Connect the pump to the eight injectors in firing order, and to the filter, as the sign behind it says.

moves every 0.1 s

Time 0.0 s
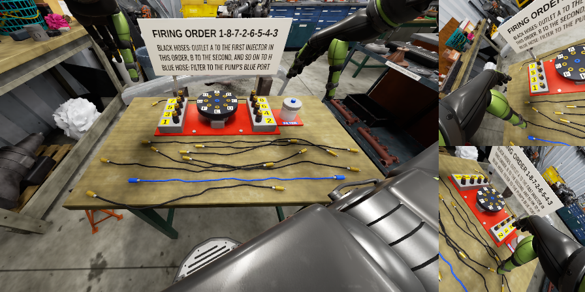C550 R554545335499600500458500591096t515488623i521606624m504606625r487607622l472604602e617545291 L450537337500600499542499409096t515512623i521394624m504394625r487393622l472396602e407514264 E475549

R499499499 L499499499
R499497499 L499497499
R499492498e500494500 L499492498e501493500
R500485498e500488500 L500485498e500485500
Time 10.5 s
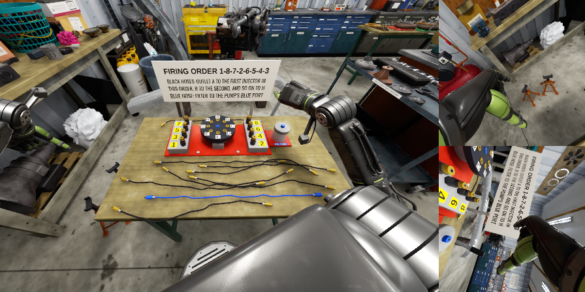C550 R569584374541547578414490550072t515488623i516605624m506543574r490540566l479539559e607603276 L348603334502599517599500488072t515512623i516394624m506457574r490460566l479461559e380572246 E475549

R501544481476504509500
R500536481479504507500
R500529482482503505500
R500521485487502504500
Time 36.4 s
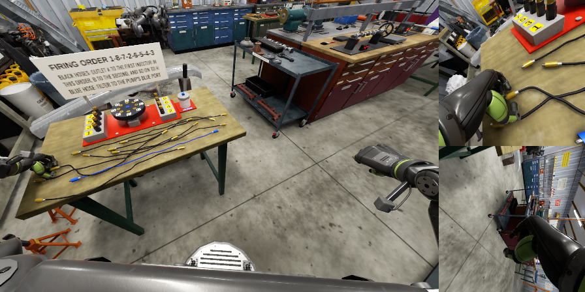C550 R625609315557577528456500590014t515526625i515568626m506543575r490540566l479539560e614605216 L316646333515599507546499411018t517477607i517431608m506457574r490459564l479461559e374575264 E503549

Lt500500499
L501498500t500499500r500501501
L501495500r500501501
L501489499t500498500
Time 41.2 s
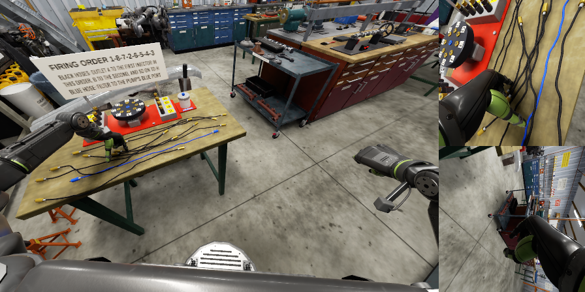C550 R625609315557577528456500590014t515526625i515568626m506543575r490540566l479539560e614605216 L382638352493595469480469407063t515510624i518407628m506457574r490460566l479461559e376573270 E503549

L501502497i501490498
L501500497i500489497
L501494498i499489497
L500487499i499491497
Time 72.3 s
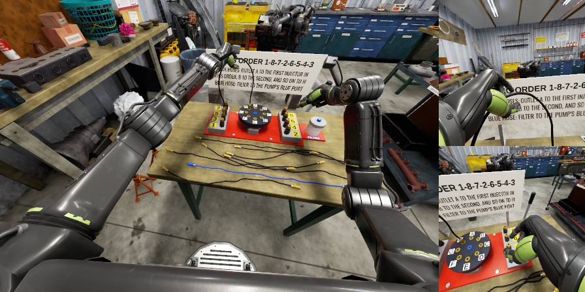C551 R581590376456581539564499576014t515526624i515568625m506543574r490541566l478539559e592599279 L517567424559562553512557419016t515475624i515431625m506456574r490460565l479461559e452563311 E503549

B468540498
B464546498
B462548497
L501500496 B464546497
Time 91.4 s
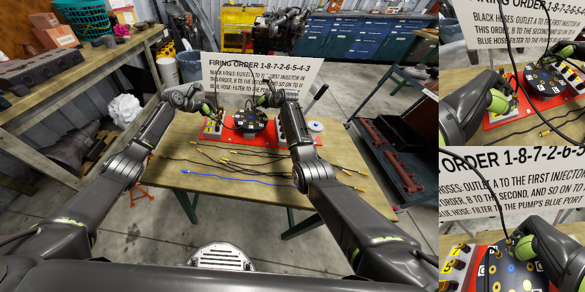C550 R542614408442576529548502588002t514534624i516557626m507545563r490543556l478542551e564594297 L496613385565574485484494401002t515466624i516443626m506455562r489457556l478458551e430595301 E503549

hold
hold
hold
R500501498501500500500 L500500498505500503500
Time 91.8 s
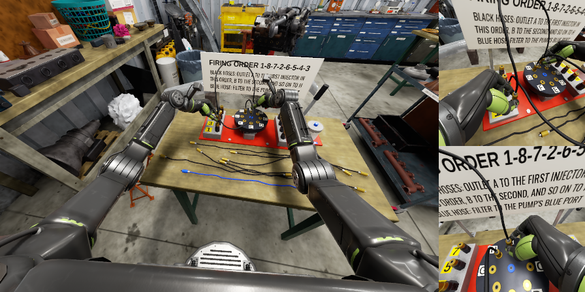C550 R542614408442576529548502588002t514534624i516557626m507545563r490543556l478542551e564594297 L496613385565574485484494401002t515466624i516443626m506455562r489457556l478458551e430595301 E503549

R500503498502500499500 L500503497509500505500
R500506498 L499505497
R500506498 L499506498
R500505498 L500505499
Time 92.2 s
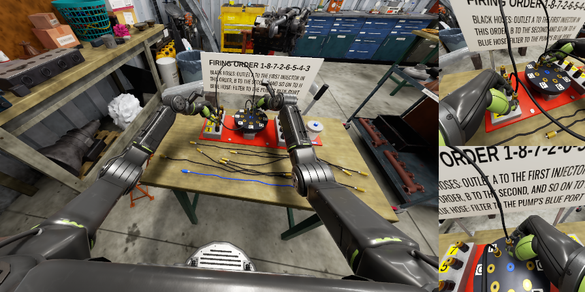C550 R542616408443576531548500588002t514534624i516557626m507545563r490543556l478542551e564596296 L496616385562578491484501401002t515466624i516443626m506455562r489457556l478458551e428598299 E503549

R500503499 L501504499
R500503499 L500502499
R500503498 L500503499
R500503498 L500503499
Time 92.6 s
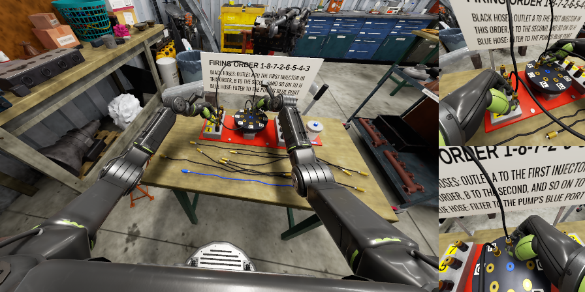C550 R542618408443576531548500588002t515534624i516557626m507545563r490543556l478542551e564596296 L496617385562578491484501401002t516466624i516443626m506455562r489457556l478458551e429598299 E503549

Rt503516494i503483493 Lt500484495i503517493
Rt503519493i504480492 Lt500481493i503520491
Rt503522491i504478490 Lt500479492i504522490
Rt503525490i504475488 Lt501476490i505524488
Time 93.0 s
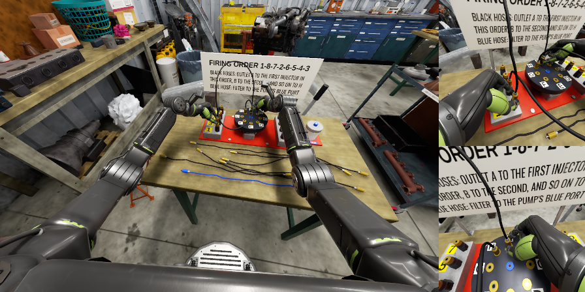C550 R542618408443576531548500588001t515535623i520557626m507545563r490543556l478542551e564596296 L496617385562578491484501401002t515466624i516444625m506455562r489457556l478458551e429598299 E503549

Rt503527489i501472486 Lt502473489i506527487
Rt504528488i503471485 Lt502472488i505528486
hold
hold
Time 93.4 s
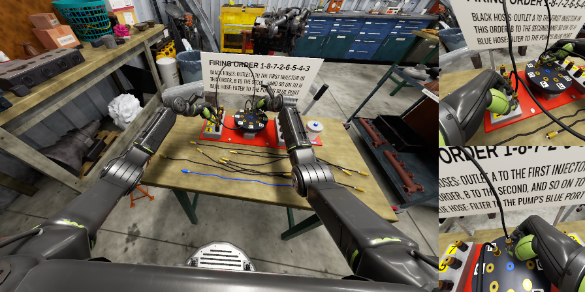C550 R542618408443576531548500588001t515535624i516557626m507545563r490543556l478542551e564596296 L496617385562578491484501401002t515466624i516444625m506455562r489457556l478458551e429598299 E503549

hold
hold
hold
hold
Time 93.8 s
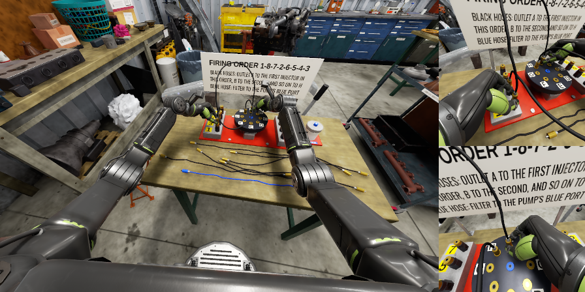C550 R542618408443576531548500588001t515535624i517557626m507545563r490543556l478542551e564596296 L496617385562578491484501401002t515466624i516444625m506455562r489457556l478458551e429598299 E503549

R500503499 L500503499
R500505498t505534483i506466481 L500505499t503467484i507533481
R500507498t506535482i507465480 L500507499t503466483i507534480
R501508499 L500508499i507535480
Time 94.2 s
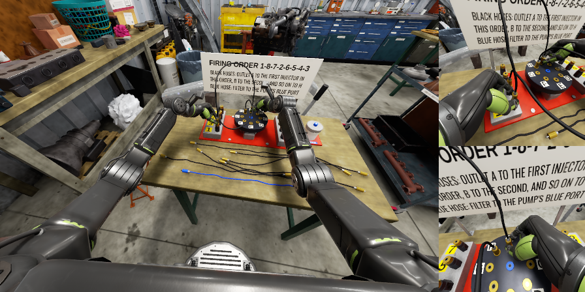C550 R542619408442576531548500588001t515535623i516557626m507545563r490543556l478542551e564596297 L496618386563577491484501401001t516465624i516444625m506455562r489457556l478458551e429599299 E503549

R501509499 L500509499t503466483
R500510499 L500510499500500501500i507535479
hold
R499509498 L499506499
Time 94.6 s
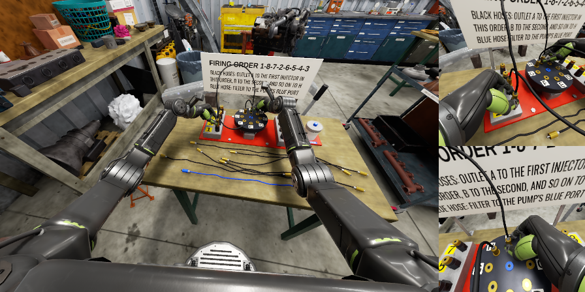C550 R543619409442575532548500588000t518536623i516557626m507545563r490543556l478542551e564596297 L496619386563578492484502401001t516465624i517444625m506455562r489457556l478458551e429599299 E503549

Rt502534483
hold
hold
hold
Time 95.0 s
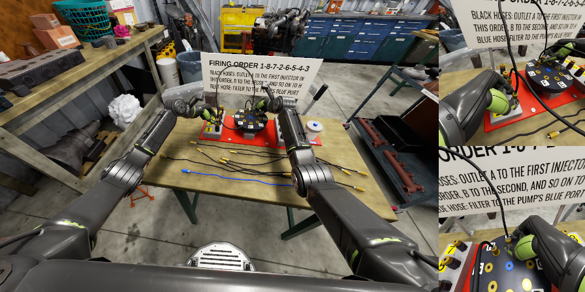C550 R543619409442575532548499588000t518536623i516557626m507545563r490543556l478542551e564596297 L496619386563578492484502401001t516465624i517444625m506455562r489457556l478458551e429599299 E503549

hold
Rt501534483i508464479
hold
R499509498
R499510498
R499512498t500534483
hold
R499513497
R500514497
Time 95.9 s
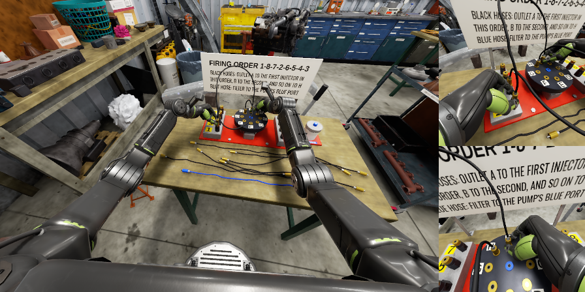C550 R543620409442575532548499588000t518536623i516557626m507545563r490543556l478542551e564597297 L496619386563578492484502401001t516465624i517443625m506455562r489457556l478458551e429599299 E503549

R500514498
hold
Rt499534483
hold
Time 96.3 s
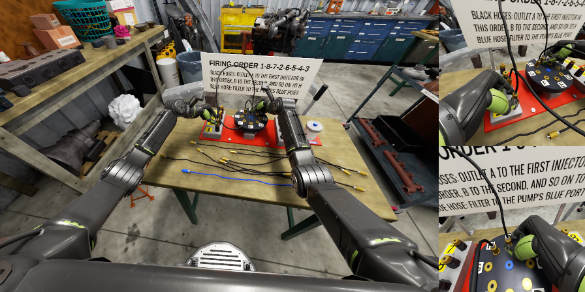C550 R543620409442575532548499588001t518535623i516557626m507545563r490543556l478542551e564597297 L496619386563577492484502401001t516465624i517443625m506455562r489457556l478458551e429599300 E503549

hold
Lt502466483
hold
R500509498t498523490i505475488 L499505499t500477491i504525489
R500504498t499506498i501494498 L500502499t500494498i501506498
R500500499t500498500i500501500 L500499499t500502500i500499500
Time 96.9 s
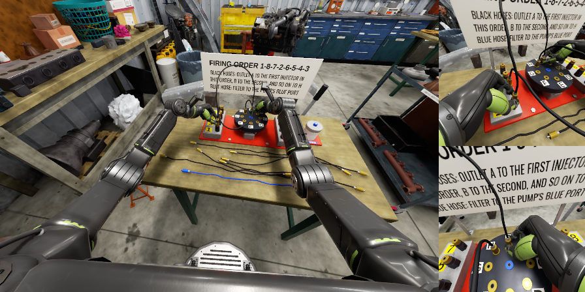C550 R543620408442575532548500588001t517535623i516558626m507545563r490543556l478542551e564597297 L496619386562578491484502401002t516466624i516443626m506455562r489457556l478458551e429599299 E503549

R500500499t500496500i499503500 Lt500503500i500497500
R500499498t500494500i499507500m500500501r500500501l500500501 Lt500506500i499493500m500500501r500501501l500500501
Rt499494500i499509499m500499505r500498504l500499504 L500497498t500505500i499492500m500501505r500502504l500502503
R500496498t498496501i499507500m500499504r500499503l500499503 L500495498i499494500m500501504l501503504
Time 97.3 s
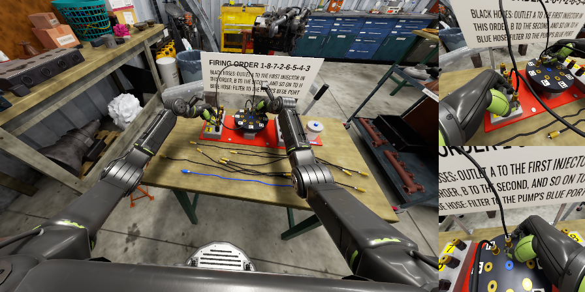C550 R542620407443576531548501588010t517529624i515564626m507545564r490542557l478541552e564597295 L496619385562578491484501401011t516472624i516437626m507455564r490458557l478458552e429599298 E503549

R500493498t498499501i500502500m500499507r500498506l501498505 L500493498t499500501i499498500m500501507r500501506l501502506
R500489498r500499505l500500503 L500490498l500500504
R500487498r500500504l500500503 L500487499m500500504l500500503
R502485498t500499500i500501500m499501503r500500502l500500502 L497485499t500499500m500499503r500500502
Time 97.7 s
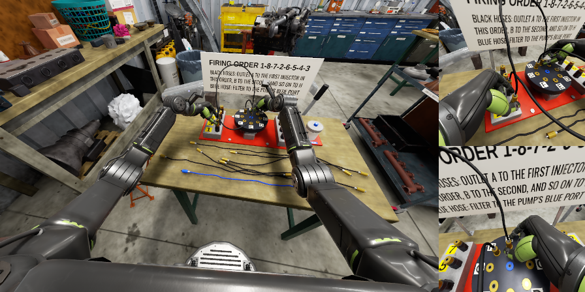C550 R542617407443576531548500588012t515527625i515566626m507543571r490541563l478540557e564596296 L496616385562578491484501401012t515472625i515434626m507457570r490459563l478460557e429598299 E503549

R507487496m499500502r500500502 L489484500m500500502r500500502l501500501
R513486493m500500502l501500501 L480481499m500500502l501500501
R520485489m500500502r500500502l501500501e519500496 L474475495m500500502r500500502l501500501
R525481486m500500502e528498494 L473468489t500507500i500493500
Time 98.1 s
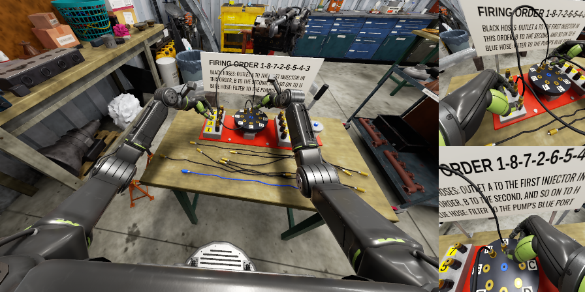C550 R548611405443576531548500588014t515526625i515568626m506543573r490541565l478540558e569596295 L489608384562578491484501401011t515471625i515435626m507456573r490459565l479460558e424595299 E503549

R528479483e527499493 L480462478501498503500r500501501l500501501
R528478481l500499501e522500493 L491461468502497505500
R528479479e520501492 L504465461502496507500
R528479478e520500491 L516470459503496508500
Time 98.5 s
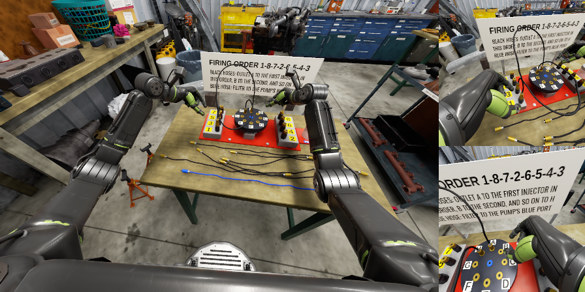C550 R559603399443576531548500588014t515526625i515568626m506543574r490541566l479539559e580597291 L483594375558581495487503401021t515478625i515428626m507456574r490460566l478461559e414593297 E503549

R527481477 L529477460504496510500
R526481476 L537485463503495510500
R524484473 L544494466503495510500
R523486471 L546503472504495510500e532495514
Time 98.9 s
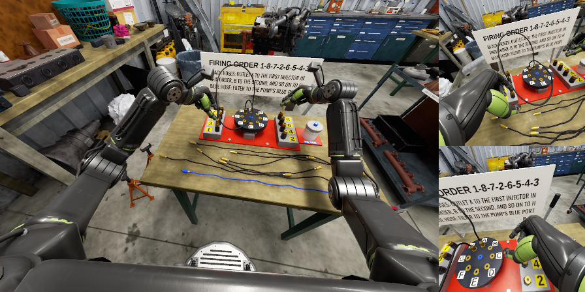C550 R572595388443576531548500588014t515526625i515568626m506543574r490541566l478539560e589598286 L498586358545589504495507400021t515478625i515428626m507456574r490460566l478461559e421591301 E503549

R521487467 L544513479503496508500e533499510
R519489465500500500500 L537522486502497506500e529506504
R515492468 L525528493e519511498
R511494473 L514528499t500493500i500506500e508512495
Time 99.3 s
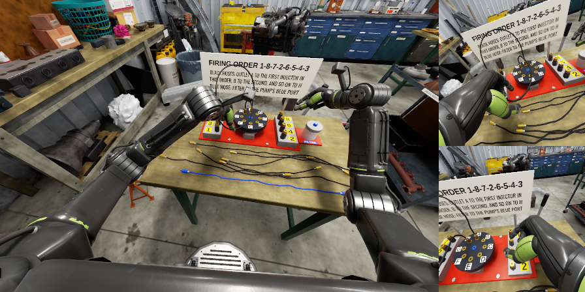C550 R580590374443575532549500587014t515526625i515568626m506543574r490541566l478539560e596601278 L513595352535593510499511401021t515478625i515428626m507456574r490460566l478461559e432593303 E503549

R507495478 L507523502
R504497484 L503518503i500506500
R503497488 L502513502500501499500t500494500i500506500
R503498491 L501509501t500495500i500506500
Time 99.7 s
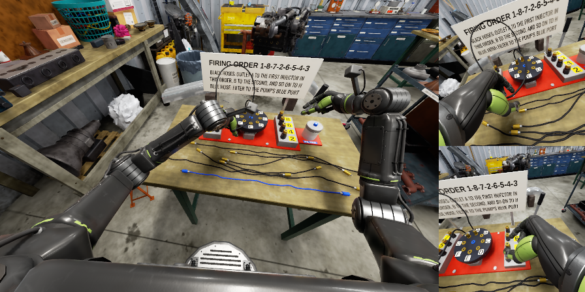C550 R584589367443575532549500587014t515526625i515568626m506543574r490541566l478539560e600603273 L516604353536593509498510401011t515471625i515434626m507456574r490460566l478461559e433596301 E503549

Lt500495500i500507500
L499500500t500494500i501507500
Lt500495500i501507500
Lt500494500i501507500
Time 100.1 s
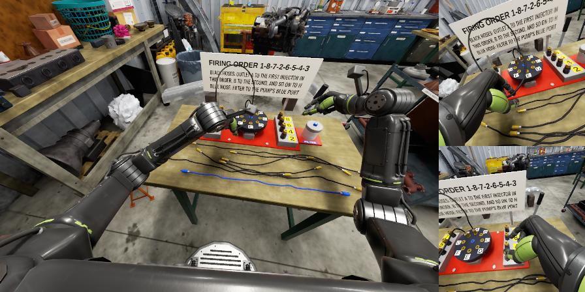C550 R584589366443575532549500587014t515526625i515568626m506543574r490541566l478539560e600603272 L516605354536593509498510401000t515464625i516443626m507456574r490460566l478461559e433597301 E503549

Lt500494499i501507499
Lt500494499
Li501506498
L499498499t500493498i501508498m500500498r500500498l501499498
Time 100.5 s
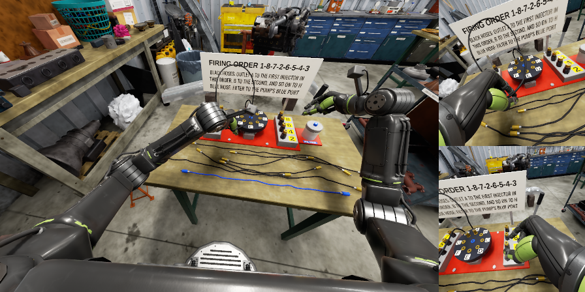C550 R584589366443575532549500587014t515526625i515568626m506543574r490541566l478539560e600603272 L516605354536593509498510401000t515460625i517448626m507456574r490460566l478461559e433597301 E503549

L499494500501500499500t500496498i500506498m500500497r500500497
L499489501502500499500i501505498m500500497l501500497
L498483503503500500500t501495498i501506498m500500497r500499497l500500498
L498477505504500500500t501490497i502510497m500500497l500500498
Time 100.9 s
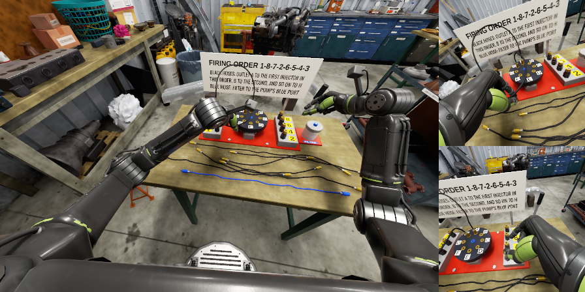C550 R584589366443575532549500587014t515526625i515568626m506543574r490541566l478539560e600603272 L516599355537592512498514401000t515460624i517449625m507456570r490459562l479461556e433595302 E503549

L498470508506500499500t501486496i502513495m500500497r500500497l501499498
L497464512507500498500m500500497r500500497l501499498
L497460517508500498500i502513495m500500497l501499498
L498459521509500499500t502487495m500500497r500499497l500500498e503478511
